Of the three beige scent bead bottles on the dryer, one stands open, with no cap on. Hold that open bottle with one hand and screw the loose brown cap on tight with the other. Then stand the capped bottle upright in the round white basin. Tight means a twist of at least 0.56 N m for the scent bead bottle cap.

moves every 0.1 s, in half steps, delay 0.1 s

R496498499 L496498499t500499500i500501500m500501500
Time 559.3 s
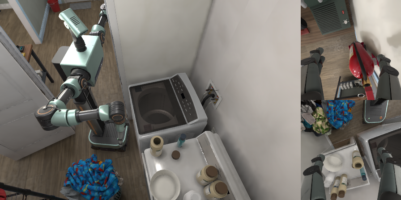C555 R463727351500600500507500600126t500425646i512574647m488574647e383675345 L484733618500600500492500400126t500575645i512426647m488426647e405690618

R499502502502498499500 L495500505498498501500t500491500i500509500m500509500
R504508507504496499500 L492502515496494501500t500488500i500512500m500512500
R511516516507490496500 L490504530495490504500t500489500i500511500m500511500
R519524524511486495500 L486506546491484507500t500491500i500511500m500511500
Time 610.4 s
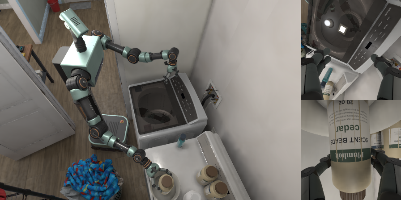C555 R527793295571533438566499575082t500449645i512549647m488547646e416758370 L543758484503599489579504561099t500559645i512442647m488442646e468723513

hold
hold
hold
R496498501t500529497i500477498m500476497
R494494502t500510500i500492500m500492500
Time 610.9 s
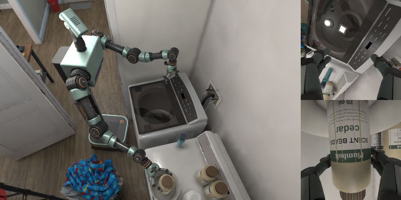C555 R527793295571533438566499575082t500449645i512549647m488547646e416758370 L543758484503599489579504561099t500559645i512442647m488442646e468723513

Rt500499500i500501500m500501500
R496494501t500498500i500502500m500502500
Rt500498500i500503500m500503500
Rt500497500i500503500m500503500
Rt500489500i500512500m500512500
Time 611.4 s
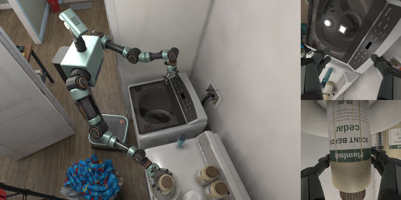C555 R526793295571534438566499575089t500446645i512553646m488551646e416758370 L543758484503599489579504561099t500559645i512442647m488442646e468723513

R495494504t500482500i500517500m500519500
R490490509t500485502i500515501m500516501
R482484516i500512500m500513500
R470474525t500495500
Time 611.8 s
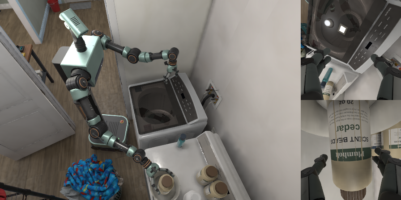C555 R526792296571534438566499575121t500430645i512568647m488567647e414759369 L543758484503599489579504561099t500559645i512442647m488442646e468723513

R460466534
R451458541m500501500
R447454546
R448456544
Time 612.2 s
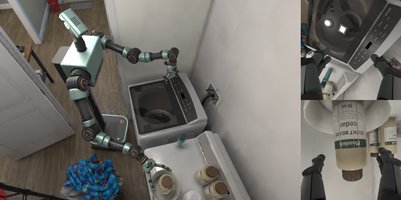C555 R519787302571534438566499575126t500425646i512574647m488574647e402760365 L543758484503599489579504561099t500559645i512442647m488442646e468723513

R457462537
R467470530
R479480521
R489488512
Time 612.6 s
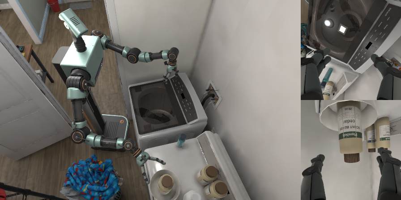C555 R510779309571534438566499575126t500425645i512574647m488574647e389755359 L543758484503599489579504561099t500559645i512442647m488442646e468723513

hold
R496496501500500500500
hold
hold
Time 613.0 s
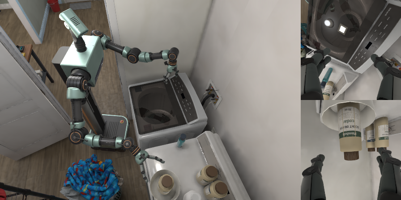C555 R508778311571534438566498575126t500425645i512574647m488574647e388753357 L543758484503599489579504561099t500559645i512442647m488442646e468723513

hold
hold
hold
hold
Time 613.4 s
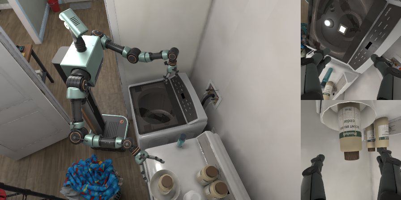C555 R508778310571534438566498575126t500425645i512574647m488574647e388753357 L543758484503599489579504561099t500559645i512442647m488442646e468723513

hold
hold
hold
hold
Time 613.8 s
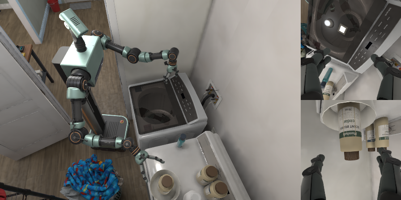C555 R508778310571534438566498575126t500425645i512574647m488574647e388754357 L543758484503599489579504561099t500559645i512442647m488442646e468723513

done
